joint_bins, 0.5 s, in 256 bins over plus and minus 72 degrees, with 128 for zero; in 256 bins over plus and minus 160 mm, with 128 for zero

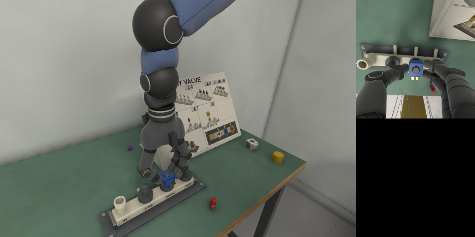R joints 108 23 -127 112 -60 4 -86, 685 -101 83, 0 -5 -100, -18 -98 5, 31, tips 0 -26 176, 15 27 178, -15 27 178. Torso joints 786. Base. Camera 412 152 439, 60 -66 -45, -73 -68 2

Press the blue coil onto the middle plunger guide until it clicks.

130 129 129 129 127 130 128 82 128 117 129 128 137 129 128 138 129 128 128 128 128
